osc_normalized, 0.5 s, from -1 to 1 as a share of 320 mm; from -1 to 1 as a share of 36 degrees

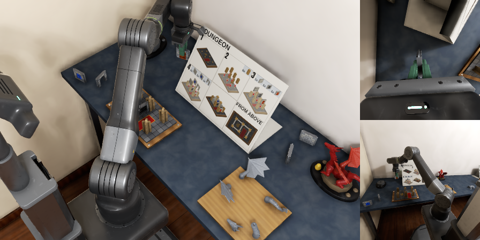R 655 352 105, 1 -1 -100, -92 -39 -1, 10. Base. Camera -191 -606 1271, 40 47 -79, 75 -66 -1

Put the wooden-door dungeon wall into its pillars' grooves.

[-0.370, -0.119, 0.090, -0.060, -0.044, 0.681, 1.00, 0.000, 0.000, 0.000]
